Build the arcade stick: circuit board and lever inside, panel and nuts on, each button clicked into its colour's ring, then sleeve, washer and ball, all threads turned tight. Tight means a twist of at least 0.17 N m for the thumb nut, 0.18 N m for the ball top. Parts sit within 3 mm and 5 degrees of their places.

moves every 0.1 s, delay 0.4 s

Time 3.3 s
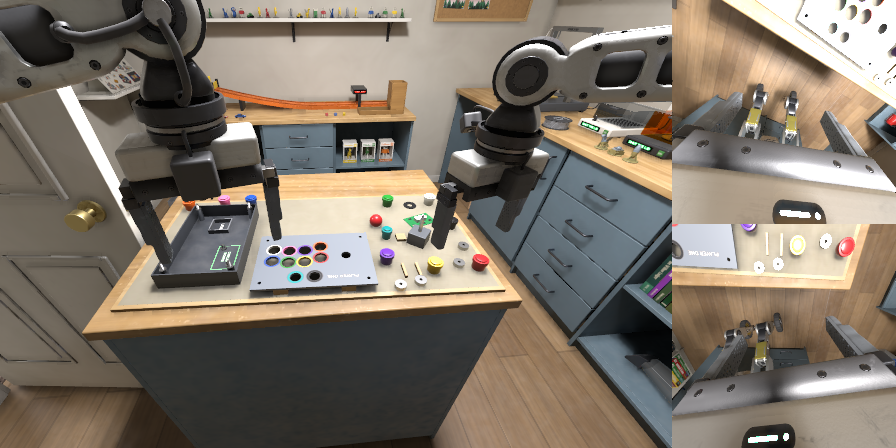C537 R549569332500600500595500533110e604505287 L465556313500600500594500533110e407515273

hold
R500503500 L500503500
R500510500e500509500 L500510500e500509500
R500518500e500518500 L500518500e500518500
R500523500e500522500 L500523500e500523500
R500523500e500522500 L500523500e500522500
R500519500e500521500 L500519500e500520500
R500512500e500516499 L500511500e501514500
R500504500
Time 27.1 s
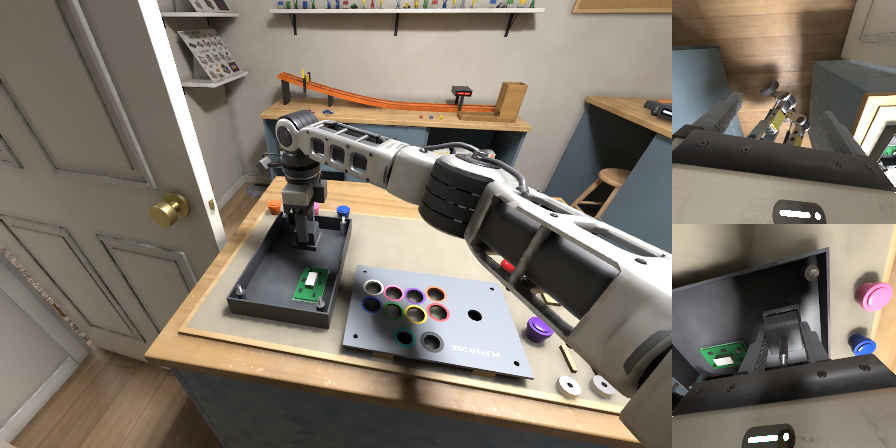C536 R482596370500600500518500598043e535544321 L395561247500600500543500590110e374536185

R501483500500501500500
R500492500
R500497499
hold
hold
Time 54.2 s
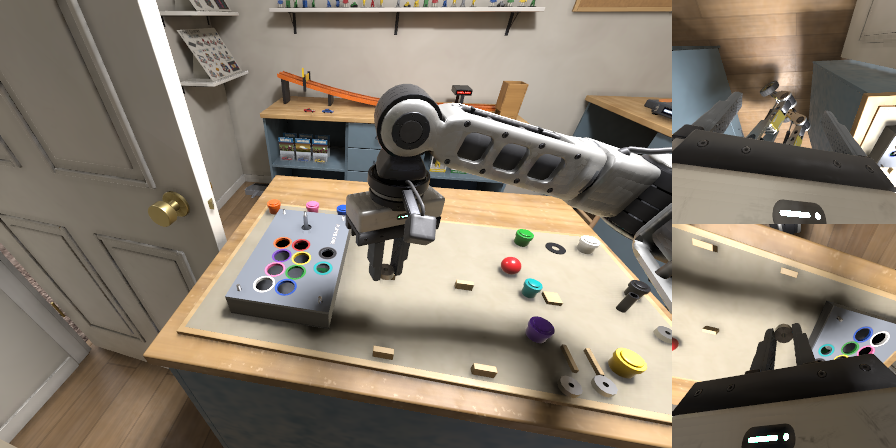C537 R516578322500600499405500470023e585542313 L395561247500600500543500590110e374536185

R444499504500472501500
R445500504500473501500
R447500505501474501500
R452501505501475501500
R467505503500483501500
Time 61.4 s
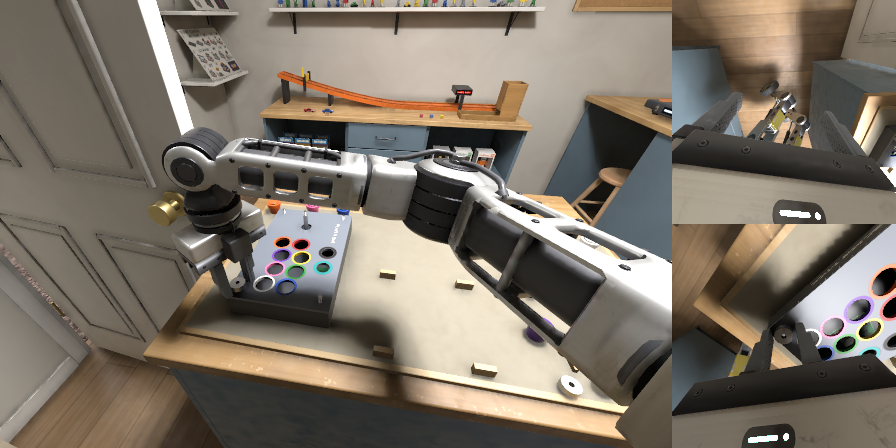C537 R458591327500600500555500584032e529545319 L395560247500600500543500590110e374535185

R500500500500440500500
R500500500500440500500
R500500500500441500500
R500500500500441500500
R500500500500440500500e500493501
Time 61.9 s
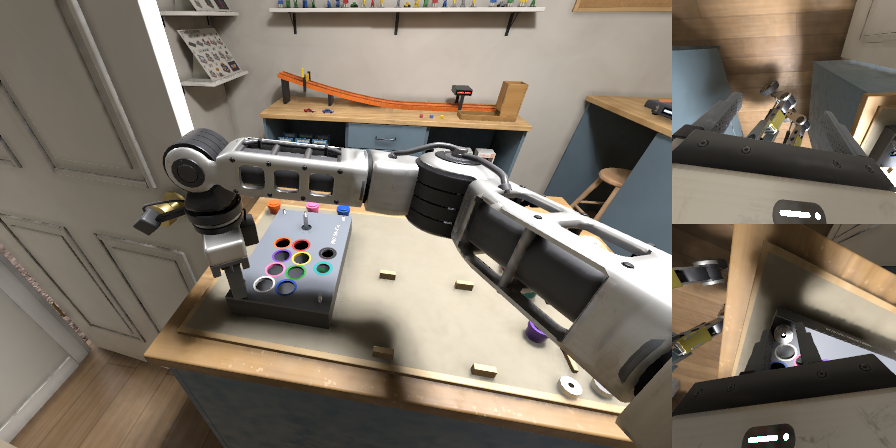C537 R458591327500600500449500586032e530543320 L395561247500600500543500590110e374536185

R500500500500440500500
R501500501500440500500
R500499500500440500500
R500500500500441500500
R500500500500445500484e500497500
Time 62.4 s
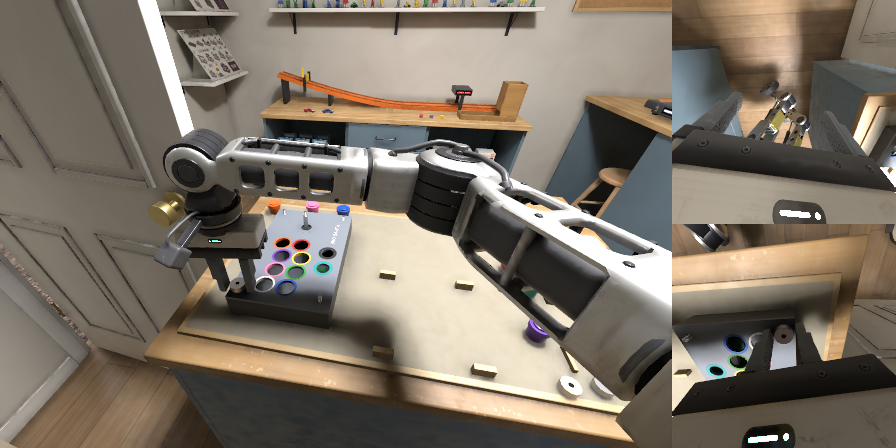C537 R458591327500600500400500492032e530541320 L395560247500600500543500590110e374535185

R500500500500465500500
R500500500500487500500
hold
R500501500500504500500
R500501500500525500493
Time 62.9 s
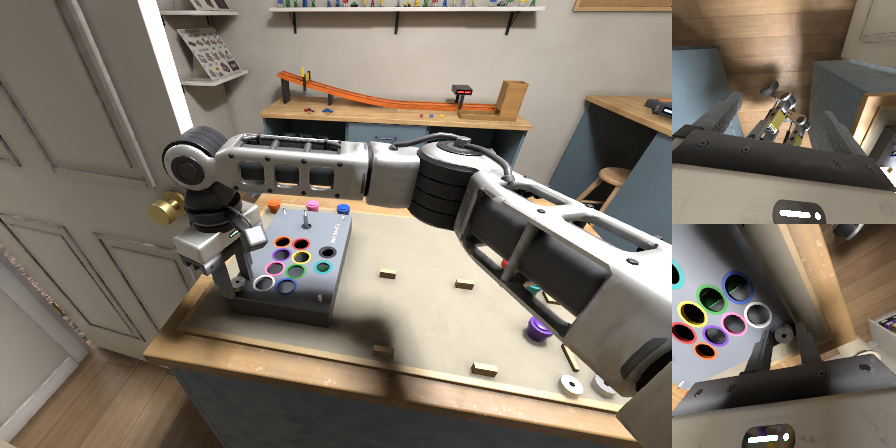C537 R458590327500600500453500412032e530540320 L395560247500600500543500590110e374535185

R500501500500548500500
R500501500500558500500e500501500
R500501500500560500500
R500501500500560500500
R500501500500560500500
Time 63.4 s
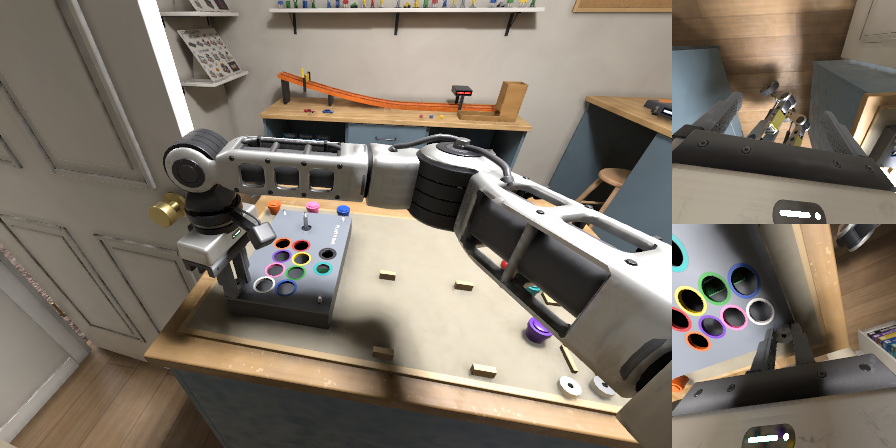C537 R458591327500600500458500409022e530541320 L395561247500600500543500590110e374536185

R500501500500560500500e500501500
R500501500500560500500
R500501500500560500500
R500501500500560500500
R500501500500560500500e499501500
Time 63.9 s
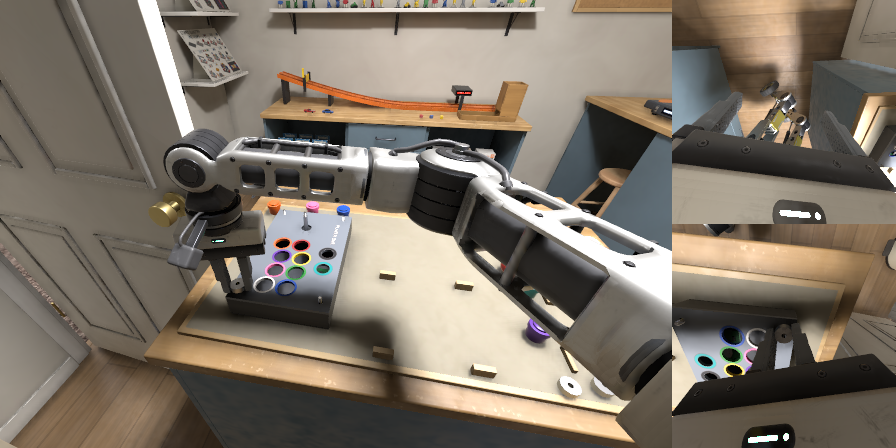C537 R458591327500600500400500497022e530542320 L395561247500600500543500590110e374536185

R500501500500560500500
R500501500500560500500
R500501500500560500500
R500501500500560500500
R500501500500561500500e499504499
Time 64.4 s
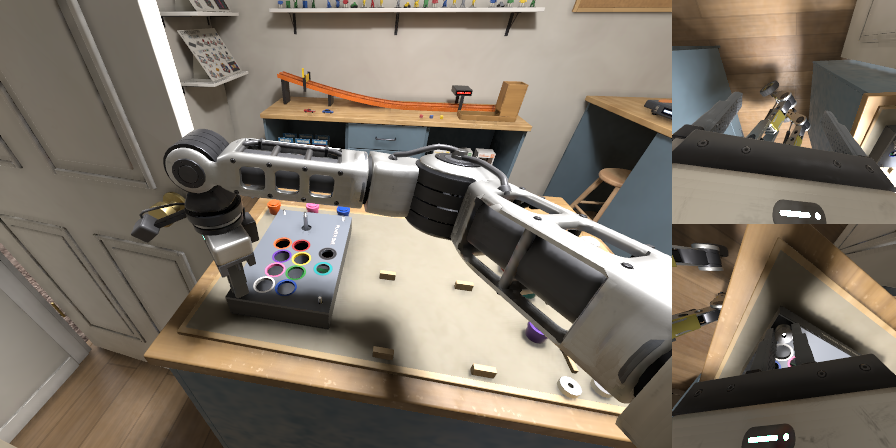C537 R458591327500600500454500589022e530543320 L395561247500600500543500590110e374536185

R500501500500561500500
R500501500500560500500
R500501500500560500500e500505499
R500501500500560500500
R500501500500560500500
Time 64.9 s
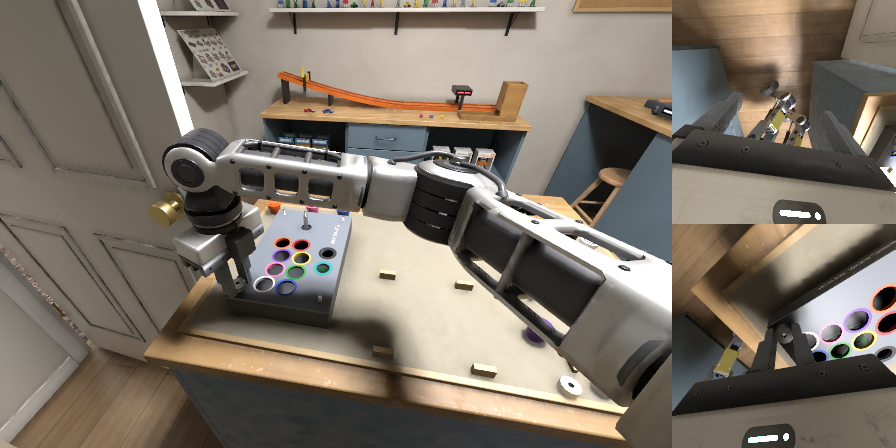C537 R458591327500600500560500580022e529546319 L395561247500600500543500590110e374536185

R500501500500560500500e500505499
R500501500500560500500
R500501500500560500500
R500501500501560500500
R500501500501556500500e500504499
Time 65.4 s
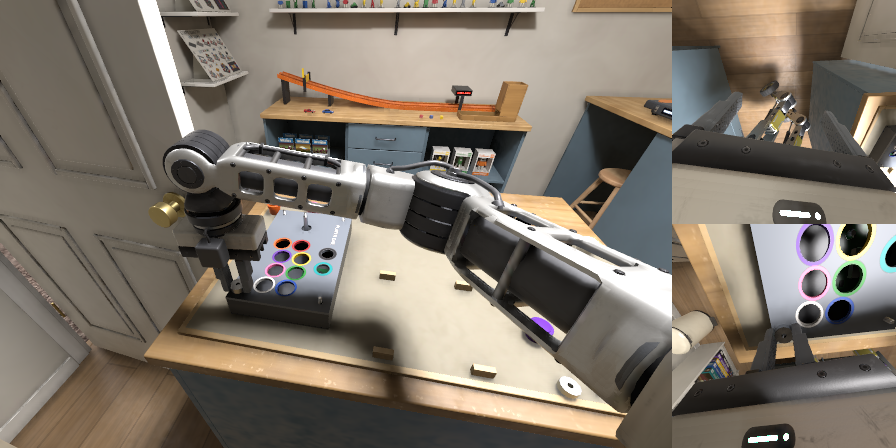C537 R458591327500600500598500480022e529549319 L395561247500600500543500590110e374536185

R500501500500535500500
R500501500500513500500
hold
hold
R500501500500499500510
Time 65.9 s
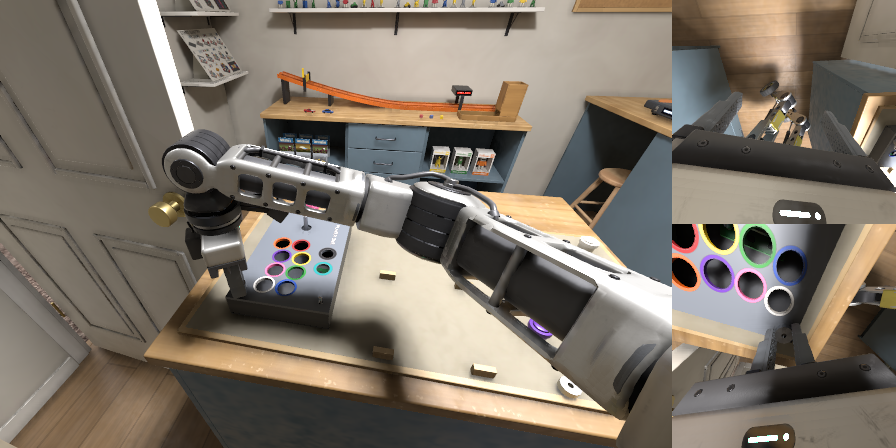C537 R458591327500600500527500404022e528551318 L395561247500600500543500590110e374536185

hold
hold
hold
R500499500500496500500
R500499500500475500500
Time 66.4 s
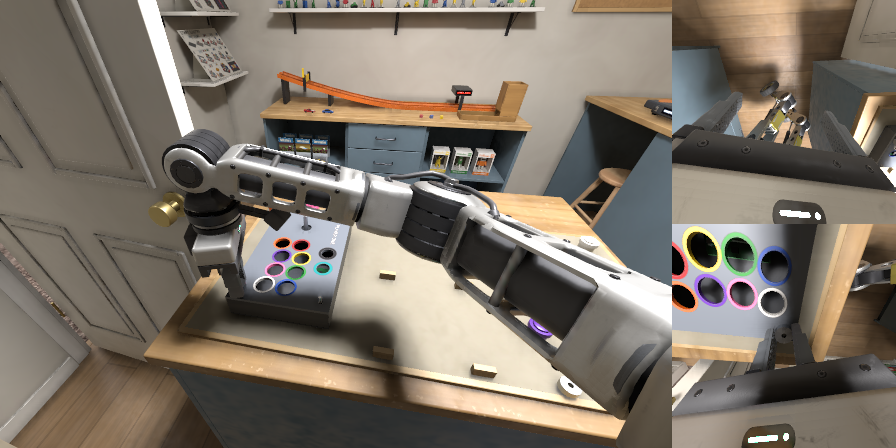C537 R458591327500600500515500401031e528551318 L395561247500600500543500590110e374536185

R500500501500453500500
R500500501500442500500
R500500500500440500500
R500500499500440500500e502493502
R500500500500440500500
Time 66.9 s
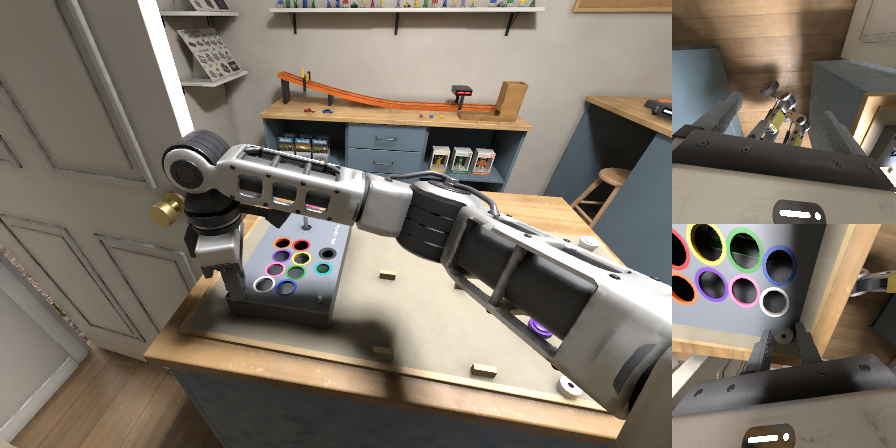C537 R458591327500600500522500403032e528551318 L395561247500600500543500590110e374536185

R500500500499440500500
R500500500499440500500
R500500500500440500500e501494501
R500500500500440500500
R500500500500440500500
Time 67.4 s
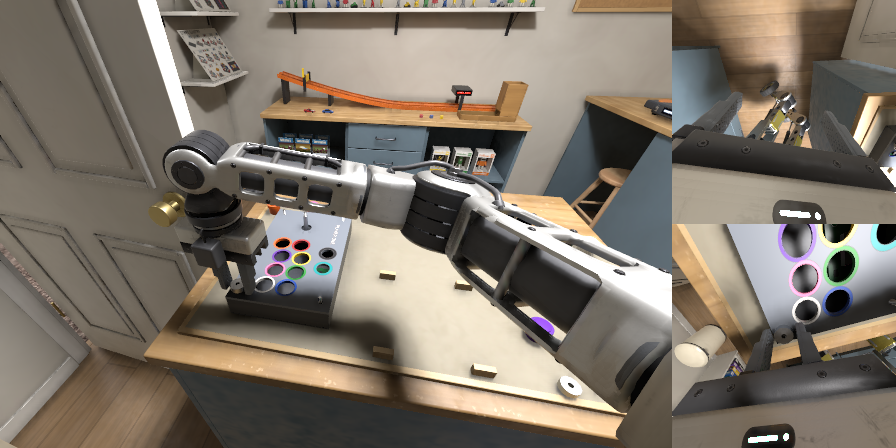C537 R458591327500600500599500485032e529548319 L395561247500600500543500590110e374536185

R500501500500440500500
R500500500500440500500e501494501
R500500500500440500500
R500500500501440500500
R500500500500440500500
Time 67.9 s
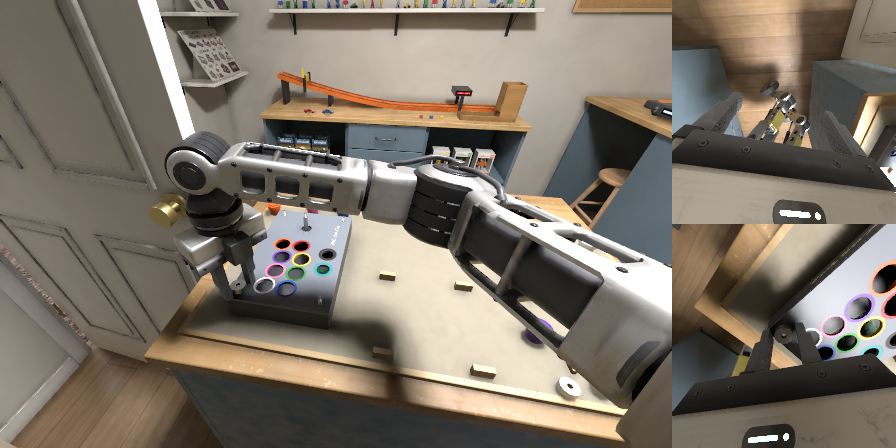C537 R458592327500600500557500582032e529546319 L395561247500600500543500590110e375536185

R500499500500440500500
R500500500500440500500e500494501
R500500500500440500500
R500500500500440500500
R500500500500440500500
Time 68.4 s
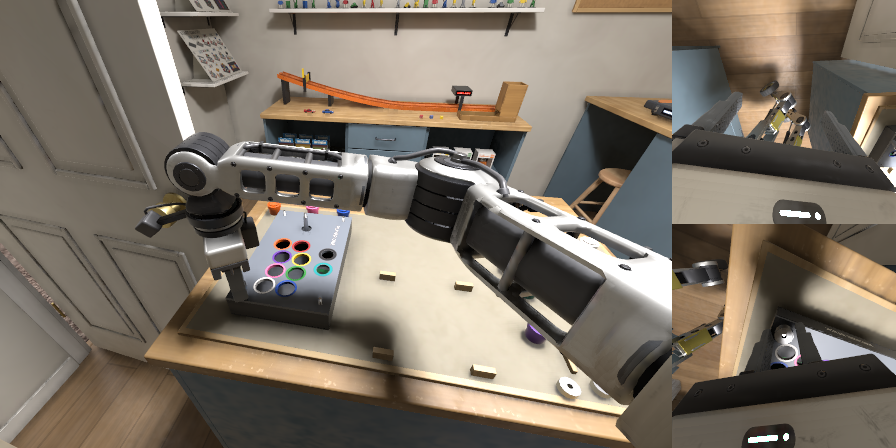C537 R458592327500600500450500587032e530544320 L395561247500600500543500590110e375536185

R500500500500440500500
R500500500500440500500e500496500
R500500500501440500500 Le500501501
R500500500501440500500e501495501
R500500500500444500484
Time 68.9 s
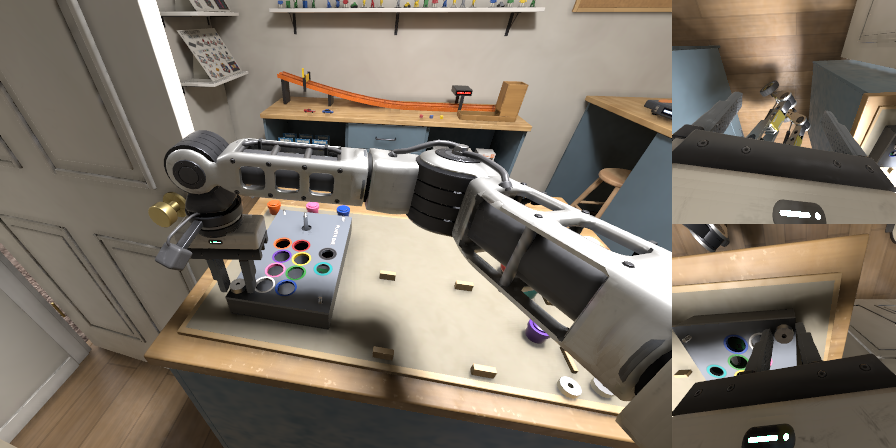C537 R458592327500600500400500493032e530542320 L395561247500600500543500590110e374536185

R500499501500465500500
hold
hold
R500500500499504500492
R500500500500525500500
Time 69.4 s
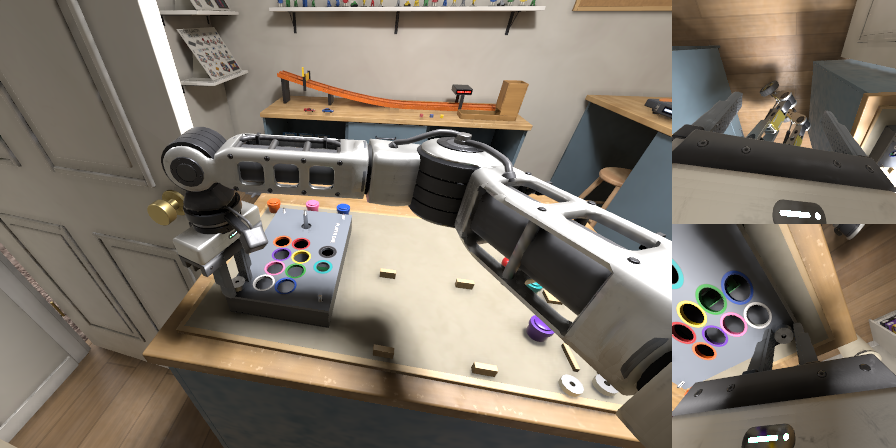C537 R458590327500600500462500408024e530539320 L395560247500600500543500590110e374535185

R500500500500547500500
R500500500500558500500
R500500500500560500500e500499500
R500500500500560500500
R500500500500560500500
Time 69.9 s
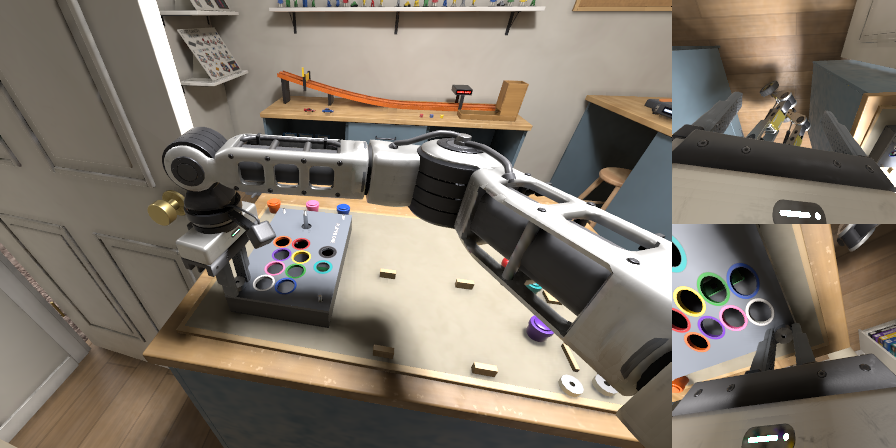C537 R458591327500600500457500410023e530540320 L395560247500600500543500590110e374535185

R500500500500560500500
R500500500500560500500
R500500500500560500500e500500500
R500500500500560500500
R500500500500560500500
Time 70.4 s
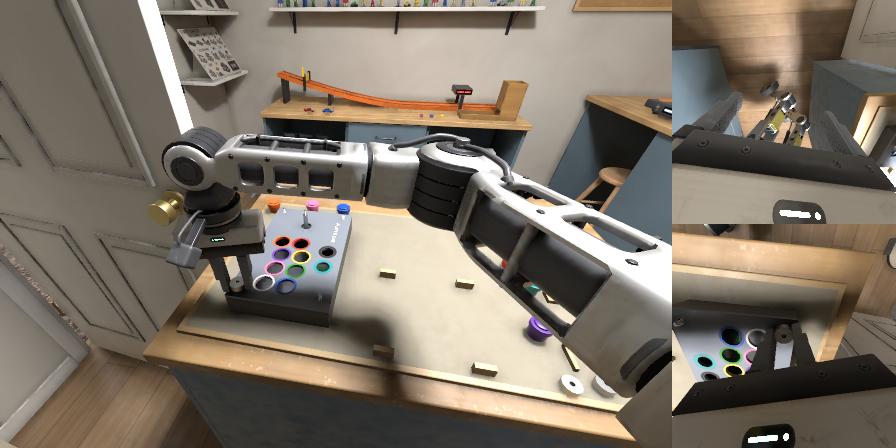C537 R458591327500600500400500497023e530541320 L395560247500600500543500590110e374535185

R500500500501560500500
R500500500501560500500
R500500500500560500500
R500500500500560501500e500501500
R500500500500560501500
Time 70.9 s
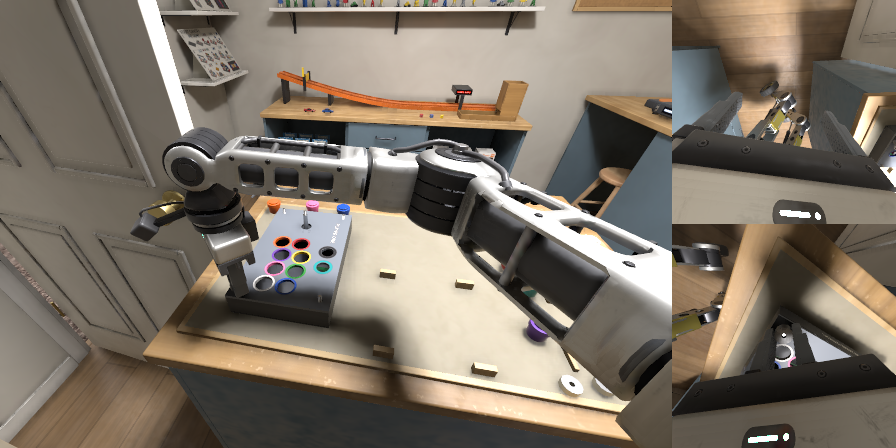C537 R458591327500600500454500589023e530542320 L395560247500600500543500590110e374535185

R500500500500560500500
R500500500500560500500
R500500500500560500500
R500500500500560500500e499504499
R500500500500560500500
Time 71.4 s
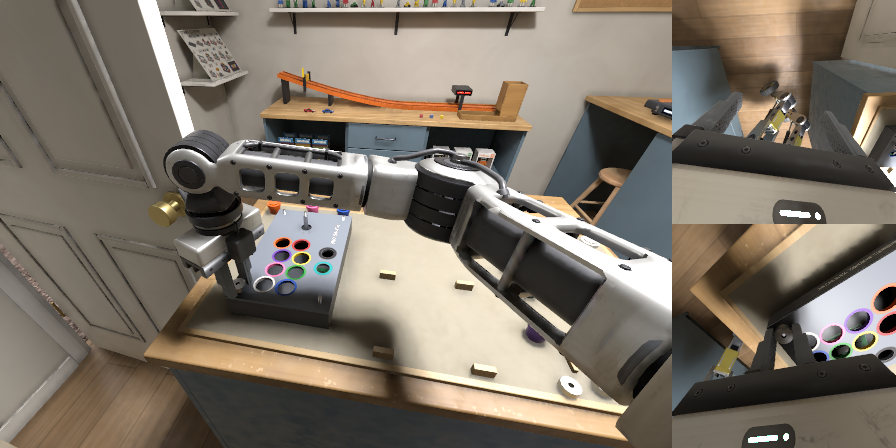C537 R458592327500600500551500586023e530545320 L395561247500600500543500590110e374535185

R500500500500560500500
R500500500500560500500
R500500500500560500500e499504499
R500500500500560500500
R500500500500556500500
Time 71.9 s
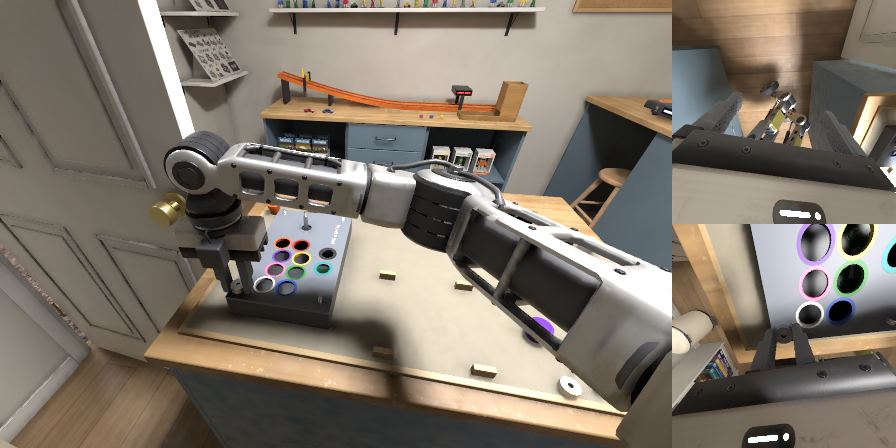C537 R458592327500600500598500480023e529548319 L395561247500600500543500590110e374536185

R500500500500536500500
hold
hold
hold
R500500500500500500510
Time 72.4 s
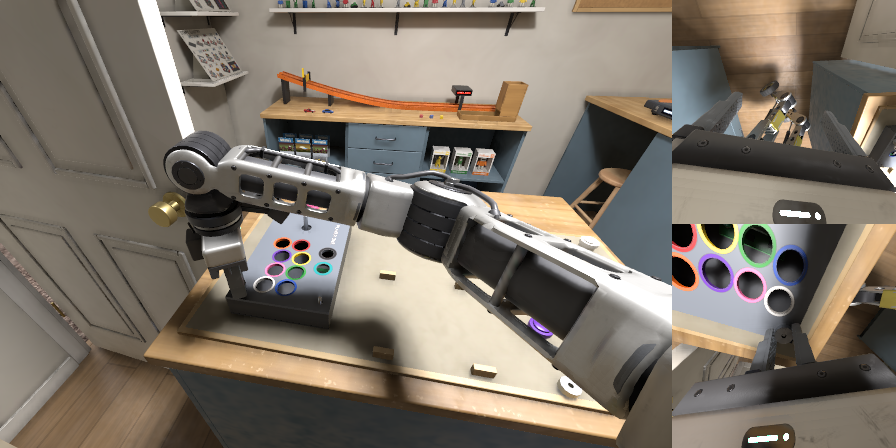C537 R458592327500600500527500404023e528552318 L395561247500600500543500590110e374536185

R500500500500500500509
hold
hold
R500500500500487500500
R500500500500463500500e502493502
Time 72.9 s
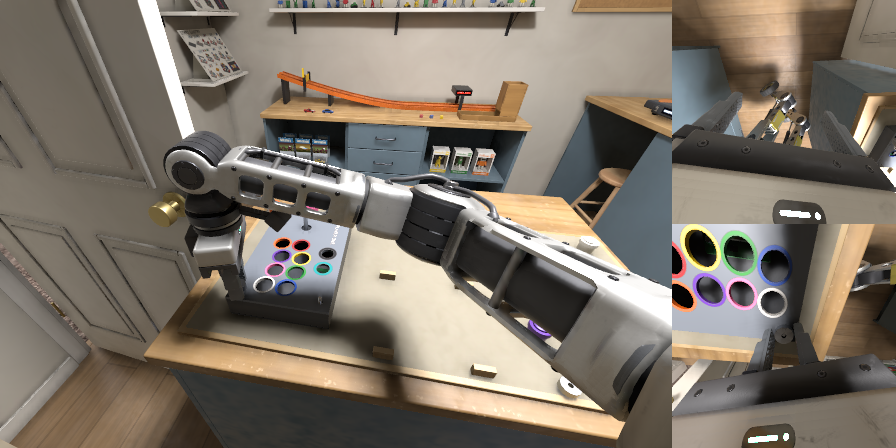C537 R458592327500600500516500401033e528552318 L395561247500600500543500590110e374536185

R500500500500446500500
R500499501500441500500
R500500500500440500500
R500500500500440500500
R500500500500440500500e502492502
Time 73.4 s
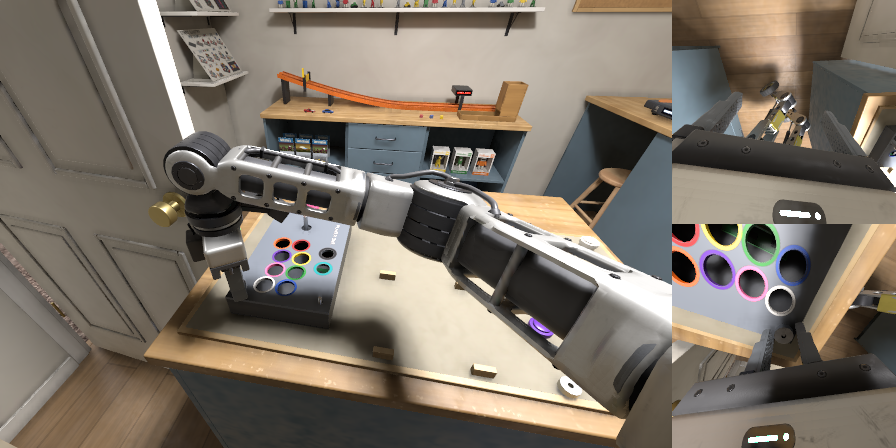C537 R458592327500600500550500413032e528551318 L395561247500600500543500590110e374536185

R500500500500440500500
R500500500500440500500
R500500500500440500500
R500500500500440500500
R500500500500440500500e501494501
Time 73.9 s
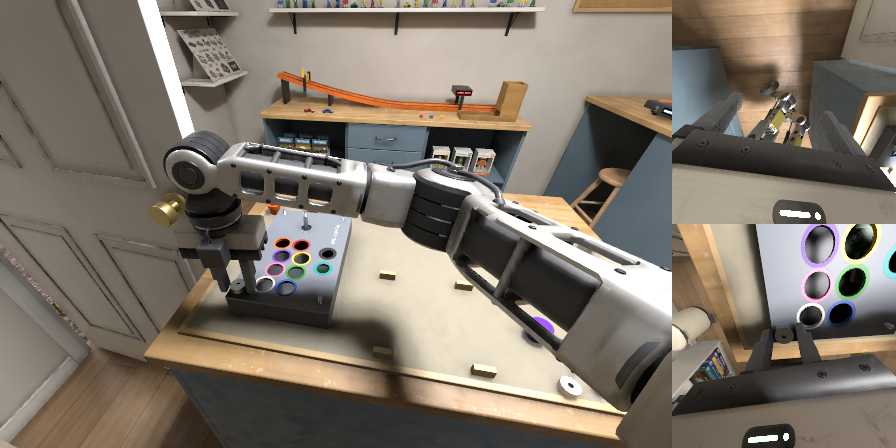C537 R458592327500600500600500507032e529548319 L395561247500600500543500590110e374536185

R500500500500440500500
R500500500500440500500
R500500500500440499500
R500499500500440500500
R500500500500440500500e501494501
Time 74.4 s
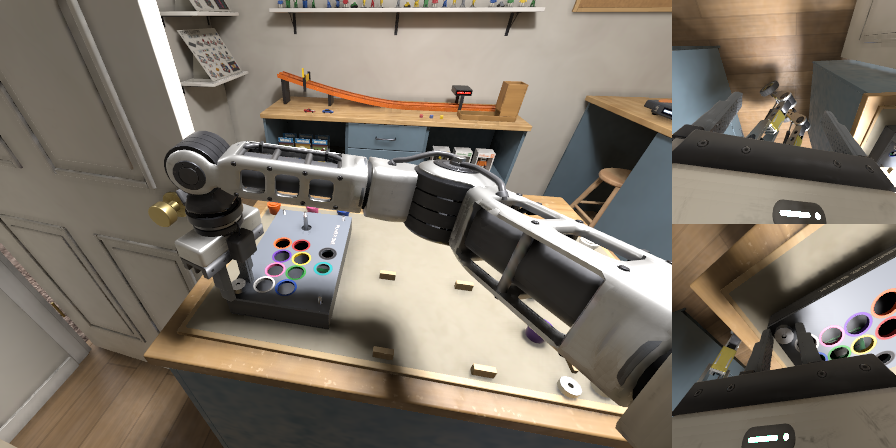C537 R458592327500600500547500588032e530545319 L395561247500600500543500590110e374536185

R501500500500440500500
R500500500500440500500
R500500500500440500500
R500500500500441500500
R500500500500441500500e501496500
